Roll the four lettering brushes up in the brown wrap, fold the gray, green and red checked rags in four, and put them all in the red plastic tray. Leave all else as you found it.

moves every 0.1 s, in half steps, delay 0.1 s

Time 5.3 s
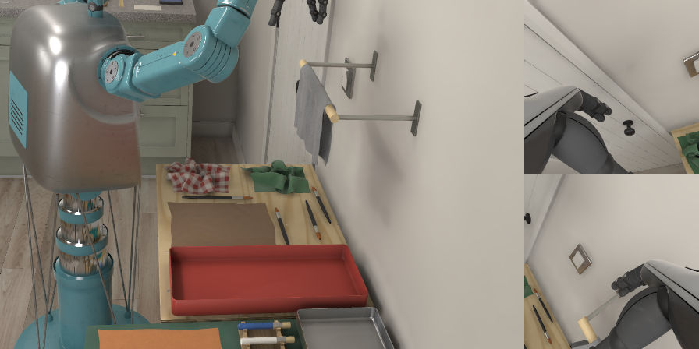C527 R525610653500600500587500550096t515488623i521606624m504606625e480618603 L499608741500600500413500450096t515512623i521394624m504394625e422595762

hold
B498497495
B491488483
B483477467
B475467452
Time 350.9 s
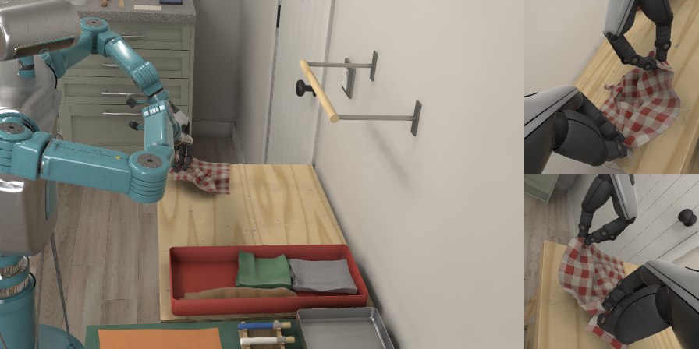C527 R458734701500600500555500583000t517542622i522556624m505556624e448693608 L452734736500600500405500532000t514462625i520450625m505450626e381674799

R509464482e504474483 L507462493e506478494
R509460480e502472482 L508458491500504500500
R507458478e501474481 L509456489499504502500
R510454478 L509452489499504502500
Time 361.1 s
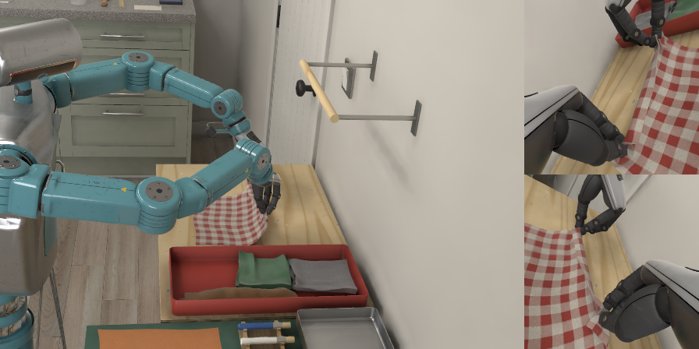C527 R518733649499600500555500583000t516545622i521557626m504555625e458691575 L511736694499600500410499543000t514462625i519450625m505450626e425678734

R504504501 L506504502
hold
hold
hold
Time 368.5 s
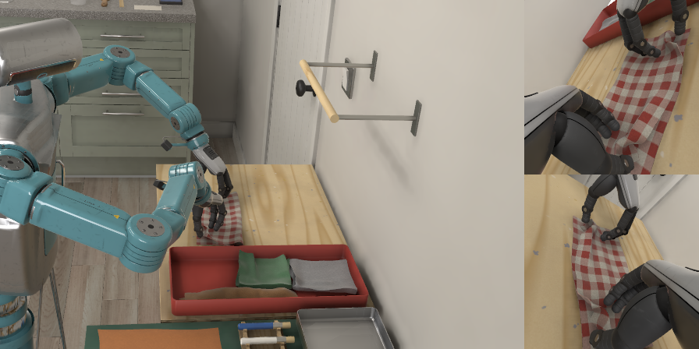C527 R481749647500600500558500581036t515521624i521572625m504572625e455702555 L482748693500600500413500550036t515478624i521427626m504427625e408680750

R500496500 L500498500
R500492500 L500494500
R500488500501502498500 L500488500
R500486500 L500484500
R501484498 L500484500
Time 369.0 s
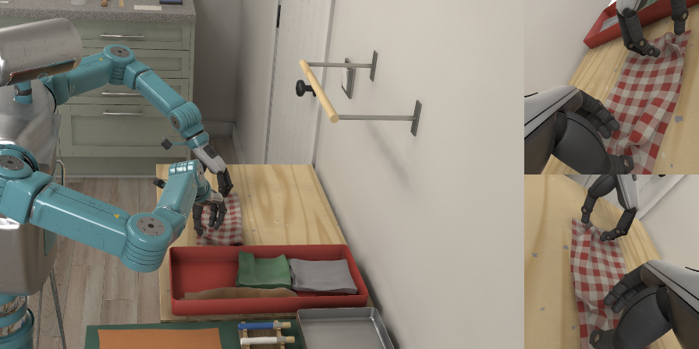C527 R482747647501600500559499581036t515521624i521572625m504572625e455701555 L482747693500600500413500549036t515478624i521427626m504427625e407679750

R500484500 L500484500
R500486500 L500488500
R500490500502500501500 L500492500502500501500
L500496500
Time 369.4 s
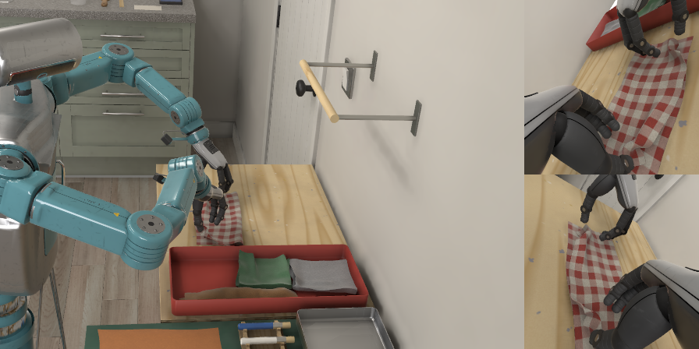C527 R482744647501600500559499581036t515521624i521572625m504572625e455700555 L482744693500600500413500549036t515478624i521427626m504427625e407678750

R500498500
hold
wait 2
R502496501500498500500 L499494497500504500500
R506492502500496500500 L498490496500506500500
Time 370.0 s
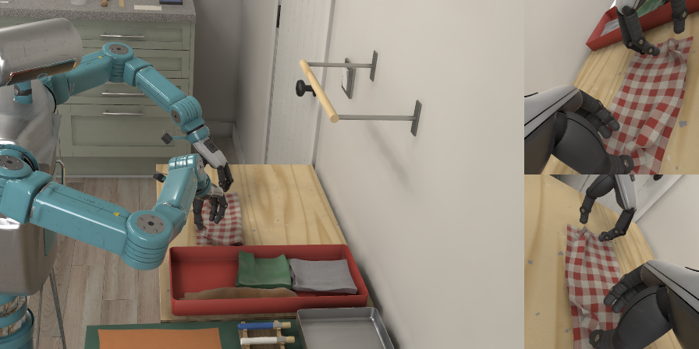C527 R482743647500600501559499581036t515521624i521572625m504572625e455700555 L482743693500600501413500550036t515478624i521427626m504427625e407678750

R511488502500494500500 L497486493498508499500
R514486504497492501500 L494482491498512499500
R517484507497490501500 L492482490500514500500e501486498
R519484508500488500500 L493484488499516502500
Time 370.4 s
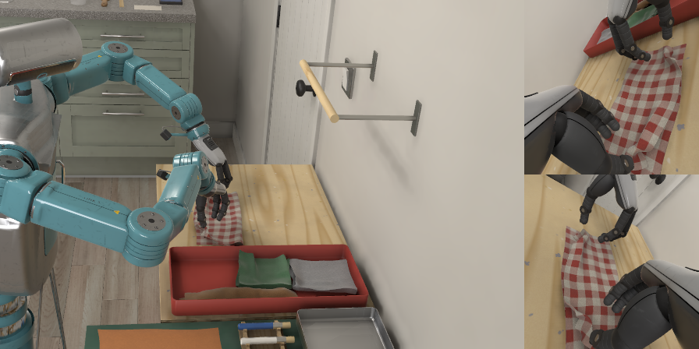C527 R484740648500600500554500584036t515521624i521572625m504572625e456698557 L481740691501600500417501556036t515478624i521427626m504427625e407676751

R520488509500488500500 L493488486499520502500
R522492515500486500500 L491494484500522500500
R522496517500482500500 L491498482500524500500
R524496518500480500500 L489498481500526500500
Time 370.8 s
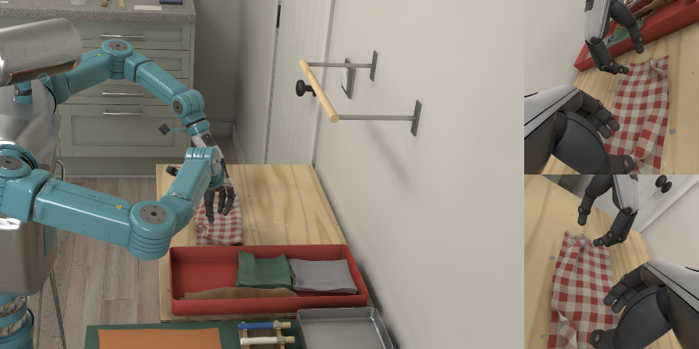C527 R489738650500600500545500589036t515521624i521572625m504572625e457696561 L479738688500600500427500568036t515478624i521427626m504427625e408676750

R525498520500480500500 L490498479500526500500
R525498520500480500500 L490498479500526500500
R524498518501480498500 L489500481500526500500
R524498518501482498500 L489498481500526500500
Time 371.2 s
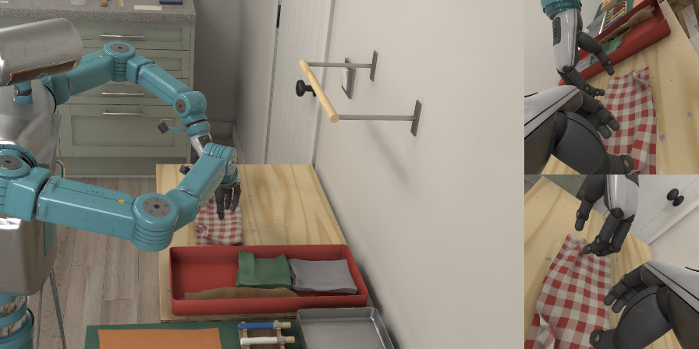C527 R494738655499600500531501595036t515521624i521572625m504572625e458696568 L477737683500600500442500581036t515478624i521427626m504427625e410678749

R520500521500482500500 L490498479499526502500
R516500523500480500500 L494500477499526502500
R508502527500480500500 L498504477500526500500
R502506530500480500500 L502506475500526500500e526504479
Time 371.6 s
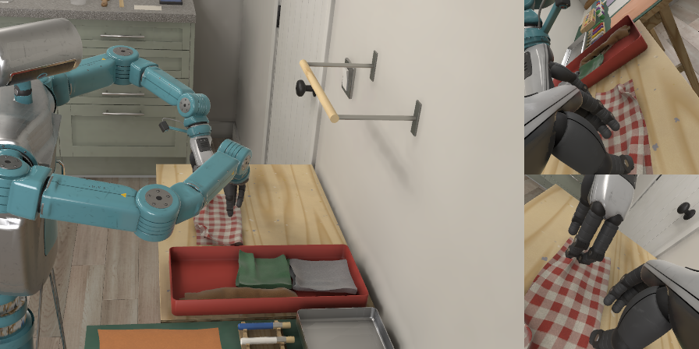C527 R498737659499600500517500599036t515521624i521572625m504572625e457695577 L475737679500600500459500591036t515478624i521427626m504427625e413680746

R498508532500480500500 L505508475500526500500
R498508532501482498500 L505506475500526500500
R497510529498484499500e490488547 L504508476500524500500
R498510525498484499500e489484545 L505508479500522500500
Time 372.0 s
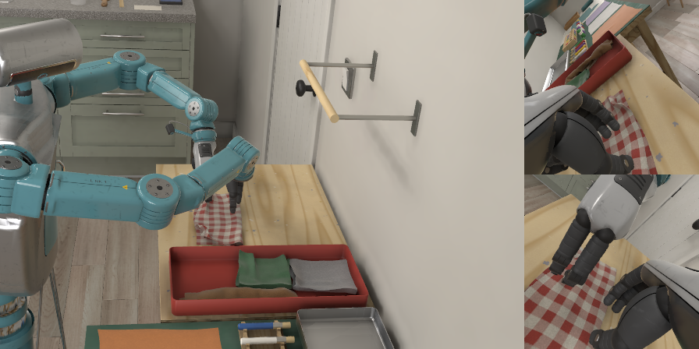C527 R497739666500600500502500600036t515521624i521572625m504572625e455694588 L476739673500600500478500597036t515478624i521427626m504427625e419681741

R498512521500488500500e487490537 L504510483500518500500
R498516513500492500500e491496528 L502514487500514500500
R497520508e493502517 L502518489500510500500
R499520504500498500500e496504509 L502522494500508500500
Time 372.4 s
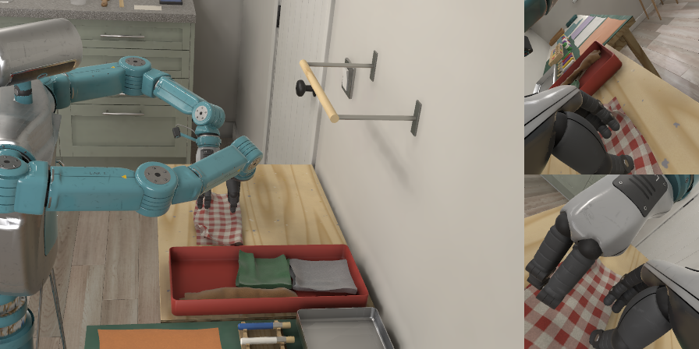C527 R497742670500600499494501600036t515521624i521572625m504572625e453693595 L476741670500600500490500600036t515478624i521427626m504427625e423684737

R501518503500498500500e496502507 L502520497
R501512503e495500504 L501518498500502500500
R499506502
hold
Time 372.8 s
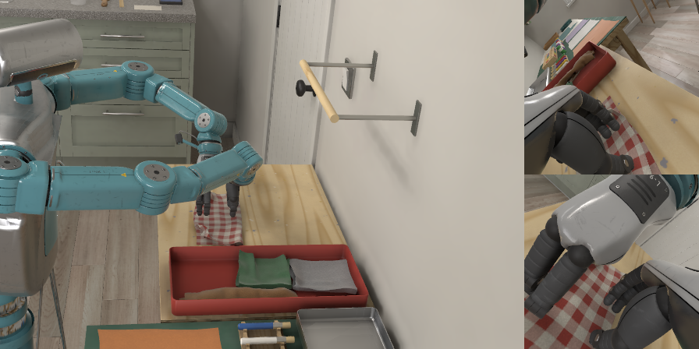C527 R497745671500600499493501600036t515521624i521572625m504572625e453693596 L477745669500600500493500600036t515478624i521427626m504427625e423686736

hold
hold
R501504498t500498500i500502500m500502500 L500504500t500502500i500499500m500499500
R501508498501500498500 L500510500
R502512501 L500516500
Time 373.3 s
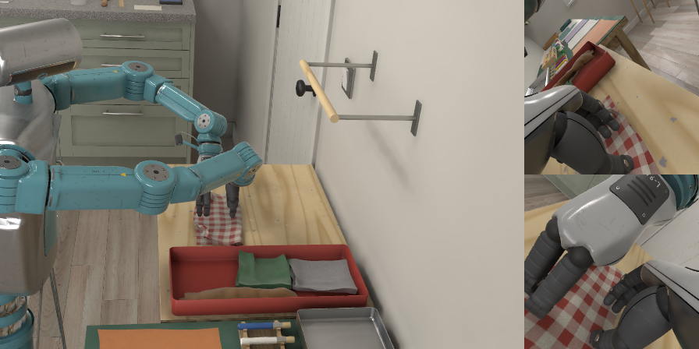C527 R497746670500600499493501600037t515521624i521573625m504573625e453694596 L477746669500600500493500600037t515479624i521427626m504427625e423686736

R502514501 L500516500
R500514500 L497514501
R500510500 L498512499
R501506498
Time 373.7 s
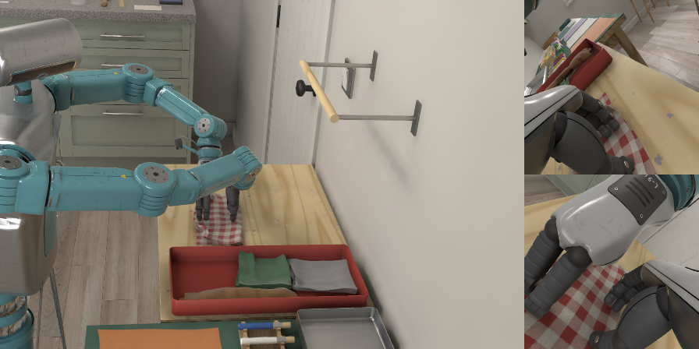C527 R497749670500600500493500600040t515520624i521574625m504574625e452695597 L477749669500600500493500600039t515480624i521426626m504427625e423688736

R500502500 L500502500
hold
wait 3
R500502500 L500502500
R500506500 L500504500
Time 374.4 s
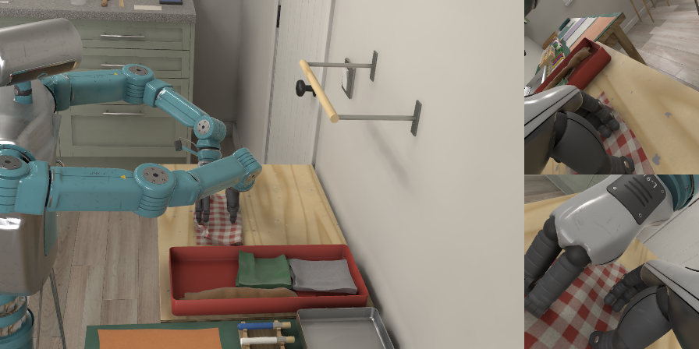C527 R497750670500600500493500600040t515520624i521574625m504574625e452695597 L477750669500600500493500600039t515480624i521426626m504427625e423688736

R500506500 L500506500
R500506500 L500506500
R500506500 L500506500
R500506500 L500506500
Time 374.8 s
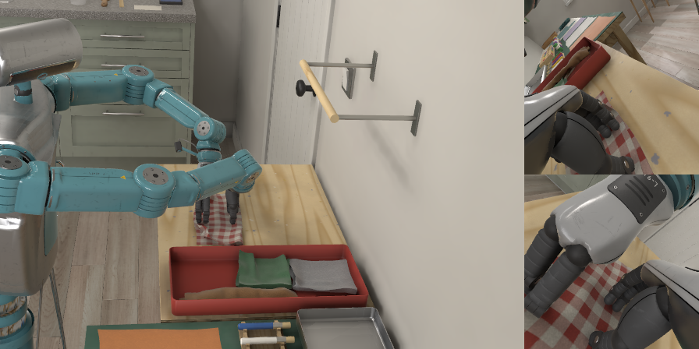C527 R497751670500600500493500600040t515520624i521574625m504574625e452696597 L477751669500600500493500600039t515480624i521426626m504427625e423689736

R500508500
Rm500500501
L499508502
Lt500499500
hold
Rt501501501i500500501 Li500499499
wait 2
Rt501504500i500496500m500497500 L502506501t501497500i500501500m500503500
R500508500t500507500i500493500m500495500 Lt500495500i500503501m500505500
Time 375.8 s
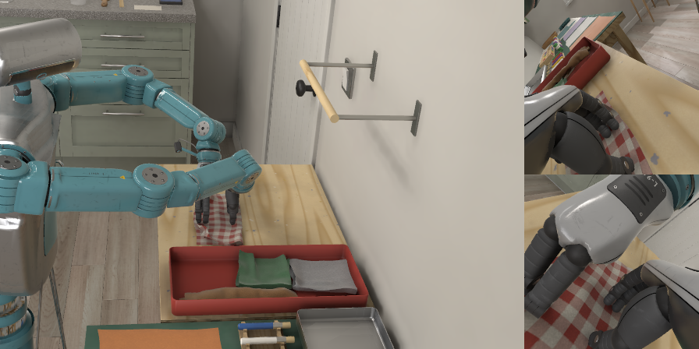C527 R497751670501600500493500600039t515520625i521573626m504574625e452696597 L477751669500600500493500600039t515480624i521426625m504427625e423689736

R500506500m500495500
Rt500507499i500493499m500495500 Lt500495500i500504501m500505500
Rt500507499i500492499m500495500 Lt500496500i500505500m500505500
Rt500507500m500495500 Lt500496500i500506500m500505500
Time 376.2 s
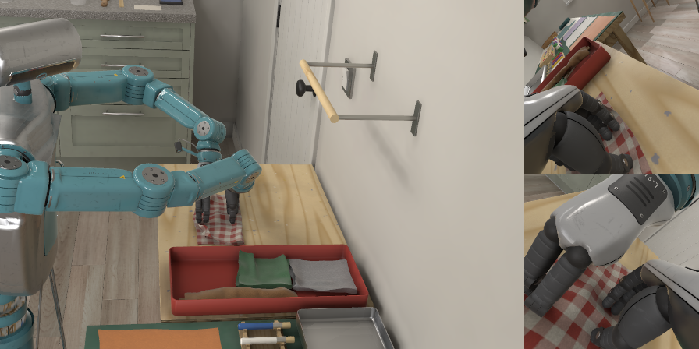C527 R497751671500600500493500600027t515525625i521566626m504568625e452696597 L477751669500600500493500600031t515476624i521428626m504432625e423689736

Rt500505500i500495500m500495500 L499508502t500496500i500507500m500505500
Rt500505500i500495500m500495500 Lt500495500i500506500m500505500
R501508498t500506499i500495500m500495500 Lt500495500i500507500m500505500
Rt500506499i500495500m500495500 Lt500495500i500507500m500505500
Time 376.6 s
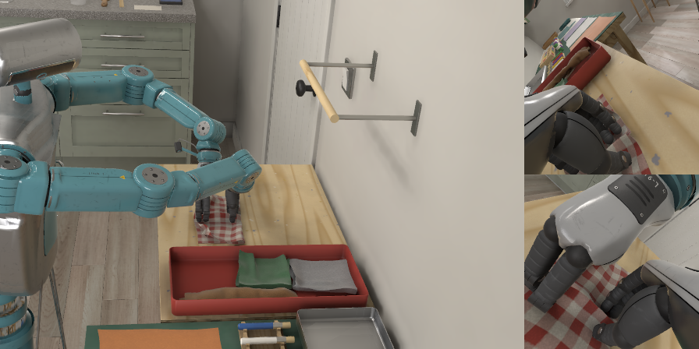C527 R497751670500600500493500600016t515530625i521560625m504562625e452696597 L477751669500600499493501600020t515472624i521435626m504438625e423689736

R502508501502500501500t500506500i500495500m500495500 L501506503t500495500i500507500m500505500
Ri500495500m500495500 Lt500495500i500507500m500505500
R500506500500500500500t500505500i500494500m500495500 L501508503t500495500i500508499m500505500
Rt500501499i500494499m500495500 Lt500495500i500508499m500506500
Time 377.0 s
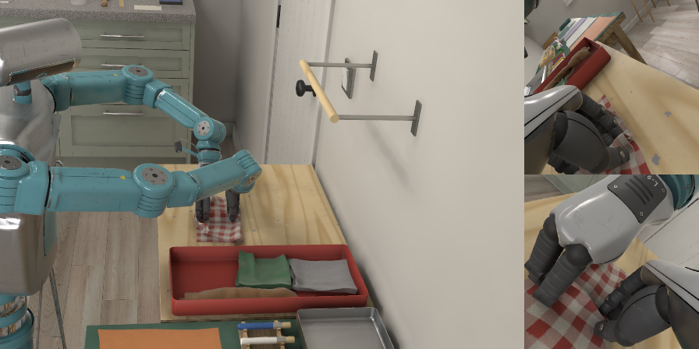C527 R497751671500600501493499600007t515533625i521555626m504556625e452696597 L477750669500600499493501600009t515467625i521442626m504444626e423689736

Ri500493498m500495500 Lt500494500i500508499m500506500
Ri500494498m500495500 Lt500493499i500507499m500506499
R501508498i500499500m500495500 L499508502t500497499i500507498m500507499
Rt501506499i500498499m500499499 Lt501488496i499508497m501505497
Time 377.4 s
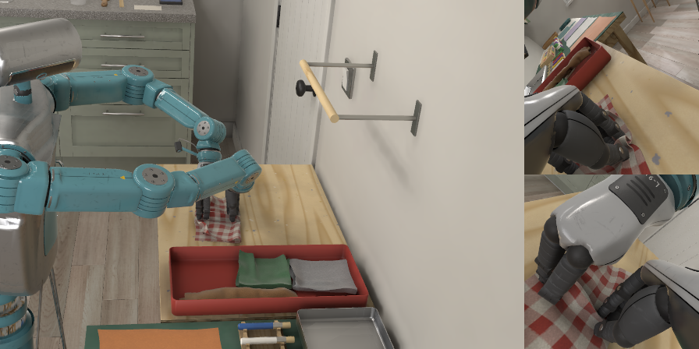C527 R497751671500600501493499600004t515532625i521550625m504551626e452696597 L477750669500600499493501600003t515466626i522447626m504448626e423689736

Rt501514496i499493497m500497498 Lt502480493i498512495m501507496
Rt502522493i499488495m500495496 Lt503473491i498515494m501508496
Rt502523492i498487494 L499506502
Rm501494497
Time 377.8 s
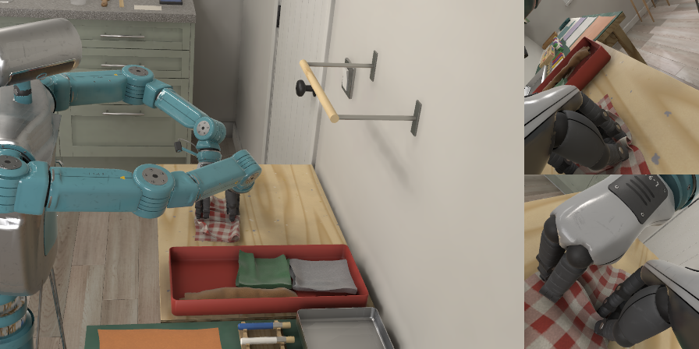C527 R497751671500600501493499600000t515535624i522550625m504550625e452696597 L477750669500600500493500600000t514466625i527452625m504450626e423689736

Li493511495m501508496
Lt504474491
Li494511495
hold
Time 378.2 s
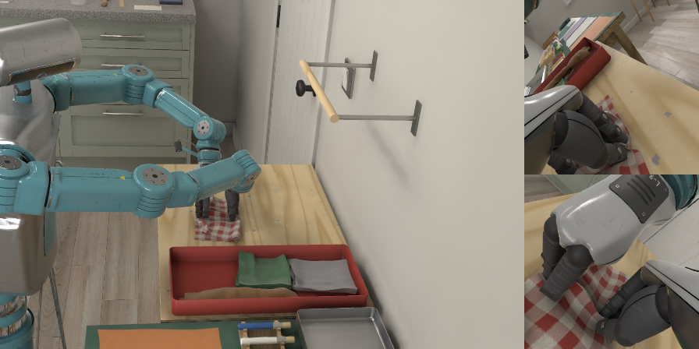C527 R497751671500600501493499600000t514535624i518550625m505548624e452696597 L477750669500600500493500600000t512464625i522451625m505450626e423689736

Li497514494
hold
hold
Lt504474490
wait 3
R502510497
hold
R504508498
hold
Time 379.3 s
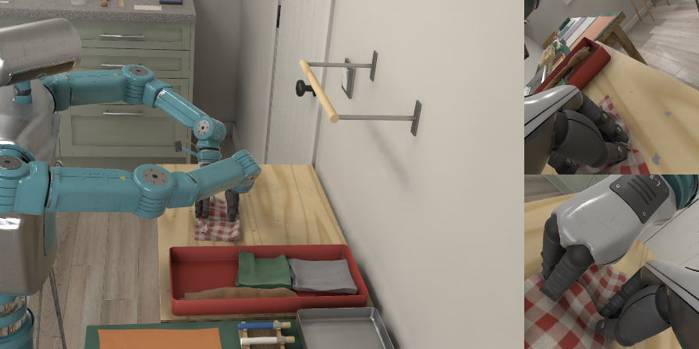C527 R497751671500600501493499600000t514535624i518550625m505548624e452696597 L477750669500600500493500600000t513465626i524452625m505450626e423689736

R502508497
hold
hold
R502502497 L499504502
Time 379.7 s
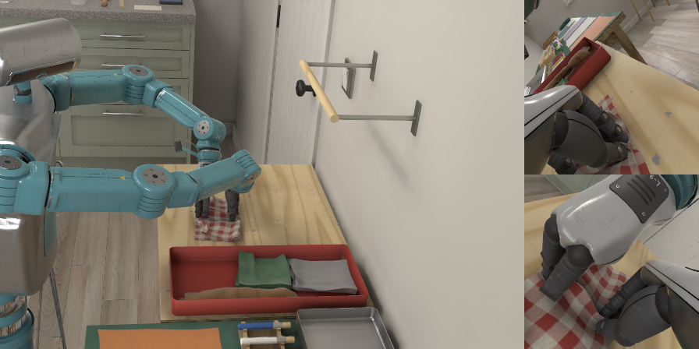C527 R497751671500600501493499600000t514535624i518550625m505548624e452696597 L477750669500600500493500600000t513465626i524452625m505450626e423689736

R502496497 L499496502
R504486498e506484494 L500486500
R503474499e506478494 L500476500
R501468498 L500470500m500509496
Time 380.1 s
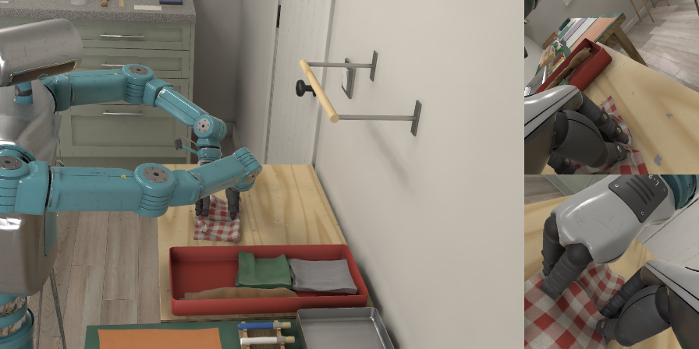C527 R497748671500600500493500600000t514536624i518550625m505548624e453693596 L477747669500600500493500600000t512464625i524453625m505450626e423687736

R498468499 L500470500
R500470500 L500472500
R502472501 L500472500
R500478500 L498478499
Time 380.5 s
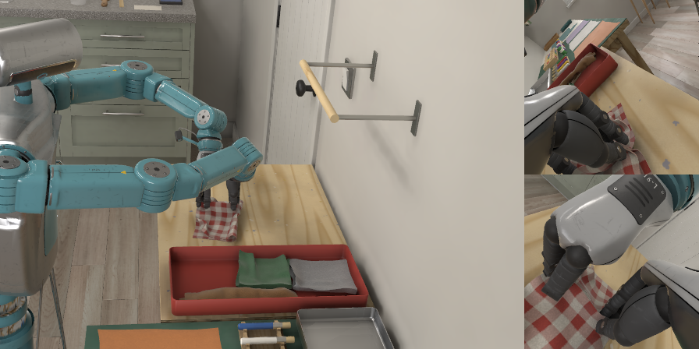C527 R497741671500600500493500600000t514536624i518550625m505548624e454690594 L477741669500600500493500600000t512464625i524454624m504450626e423684737

R498486499 L498486499
R501492498 L500492500
hold
hold
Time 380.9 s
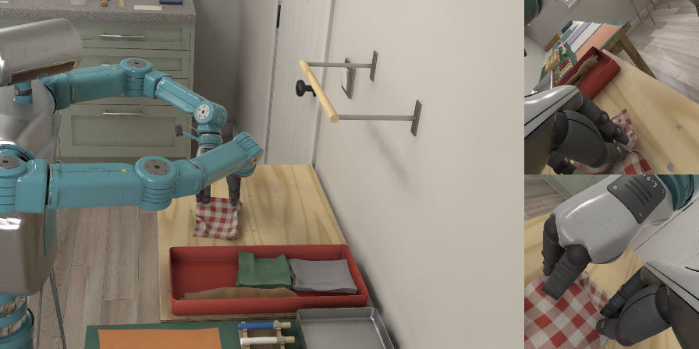C527 R497739670500600500493500600000t514536624i518550625m505548624e454689594 L477739669500600500493500600000t512464625i524454624m504450626e423684737

hold
R500496500 L500496500
R500490500 L500488500
R500480500500498500500 L500480500
R500474500 L498476499
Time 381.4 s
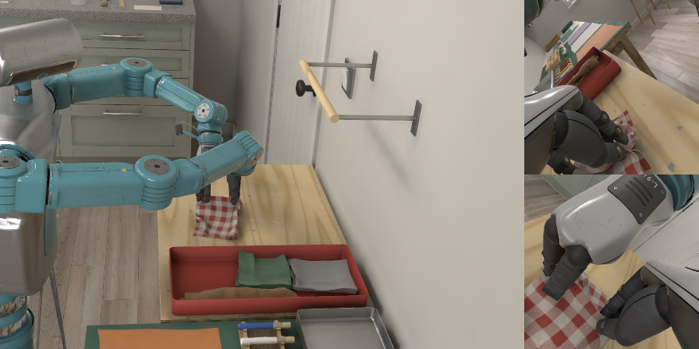C527 R497737670500600500493500600000t514536624i518550625m505548624e454688594 L477737669500600500493500600000t512464625i524454624m504450626e423683737

R499468502 L498470499503498499500e500478500
R499464502500498500500 L501464498e500474500
R500460500 L501460498500498500500e501476498
R500462500500498500500 L500460500
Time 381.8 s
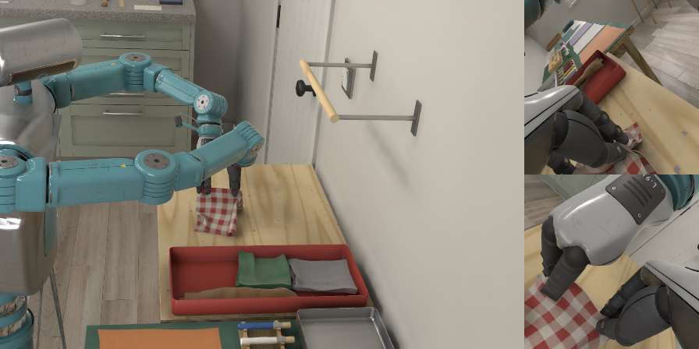C527 R497730671500600500492500600000t514536624i518550625m505548624e454684594 L477730669500600501492499600000t512464625i524454624m504450626e423678737

R500460500500498500500 L500458500500498500500
R500460500 L500460500
R502460501500498500500 L501460498500498500500
R499464502e497468512 L501462498
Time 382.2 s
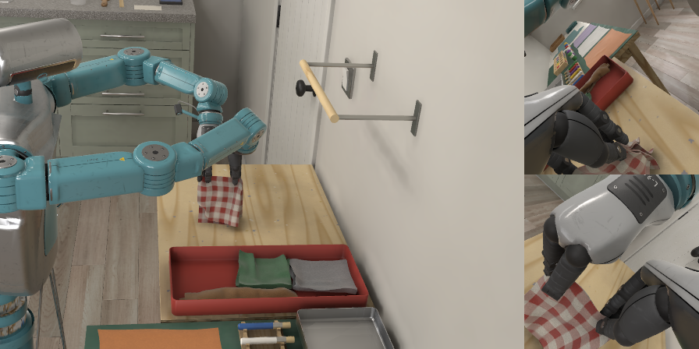C527 R497721671500600500491500600000t514536624i518550625m505548624e454679596 L477721669500600501491499600000t512464625i524454624m504450626e422674737

R499466502500498500500 L500466500500498500500
R500470500 L500472500500498500500
R500480500 L500478500
R500486500 L501486498
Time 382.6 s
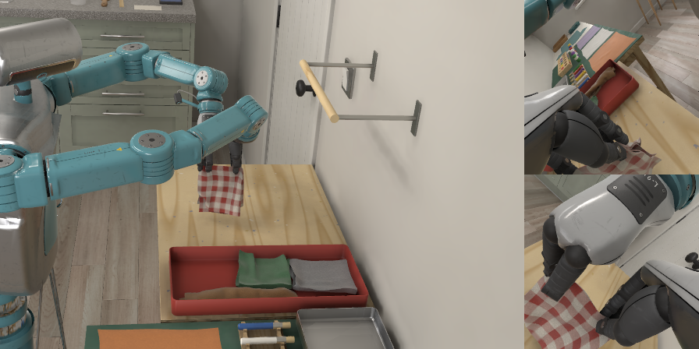C527 R497714671500600501489499599000t514536624i518550625m505548624e453674598 L477714668500600501490499599000t512464625i524454624m504450626e422671737

R500492500 L500492500
L500498500
L500500500500498500500
hold
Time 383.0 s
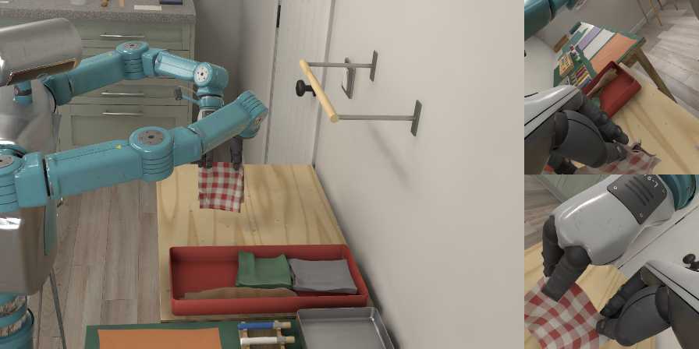C527 R497712671500600501489499599000t514536624i518550625m505548624e453674598 L477713668500600501489499599000t512464625i524454624m504450626e422671737

hold
hold
hold
hold
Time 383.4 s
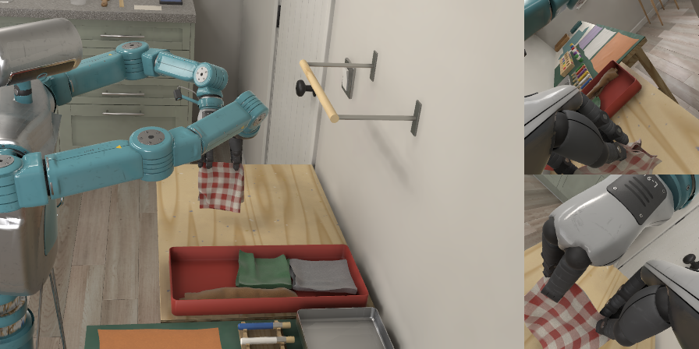C527 R497713671500600501489499599000t514536624i518550625m505548624e453674598 L477713668500600501489499599000t512464625i524454624m504450626e422671737

hold
hold
R499500494500498500500 L498500496
R498500489 L498500492
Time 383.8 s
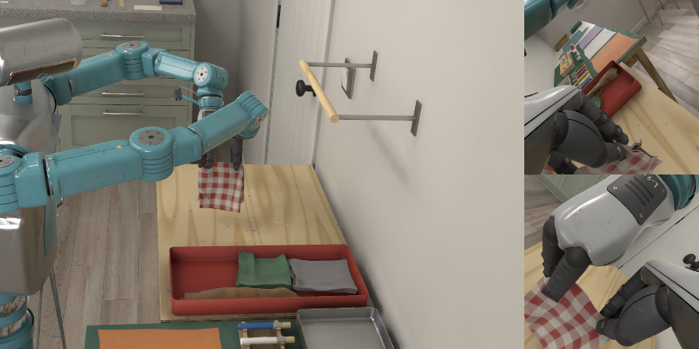C527 R497713671500600501489500599000t514536624i518550625m505548624e453674597 L477713668500600501489499599000t512464625i524454624m504450626e422671737

R497500486 L497500486
R498500484 L497500483
R497500483 L496500481
R496500478 L496500478
